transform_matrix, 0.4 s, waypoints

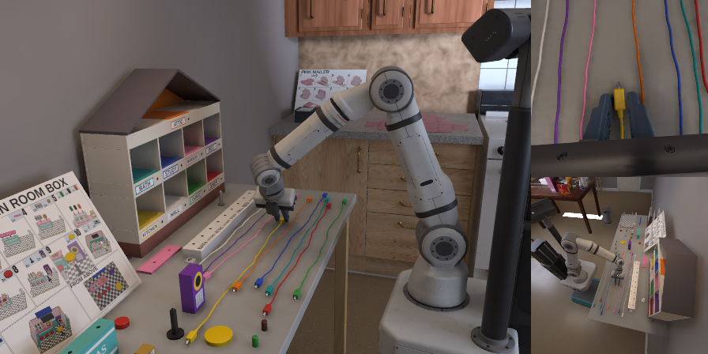R 508 -22 21, 5 -57 -82, -99 -11 1, 18. Base. Camera -14 1152 562, 42 -86 -31, -90 -43 -3
matrix: 0.092 -0.994 0.055 0.508 -0.816 -0.107 -0.568 -0.022 0.570 0.008 -0.821 0.021; gripper: 0.018
base: 0.000 0.000 0.000

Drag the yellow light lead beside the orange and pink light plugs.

matrix: 0.092 -0.994 0.055 0.509 -0.817 -0.107 -0.567 -0.022 0.569 0.008 -0.822 0.019; gripper: 0.000
